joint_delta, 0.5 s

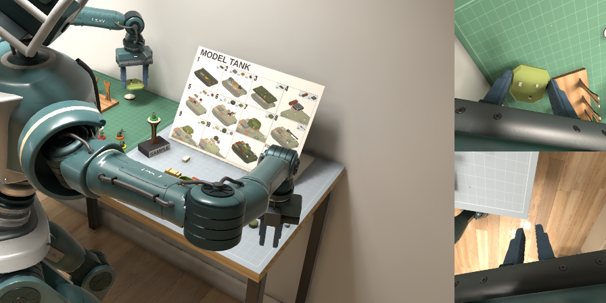R joints 110 67 -121 108 -88 75 -13, 422 -346 97, 0 -1 -100, 79 -62 1, 19. L joints 99 78 -109 92 -89 80 97, 422 482 92, -1 0 -100, -100 10 1, 59. Torso joints 371. Base. Camera -118 -1010 888, 44 71 -56, 87 -48 7

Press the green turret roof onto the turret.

R503500498500501500500500 L532407540638522558384494 B500500500
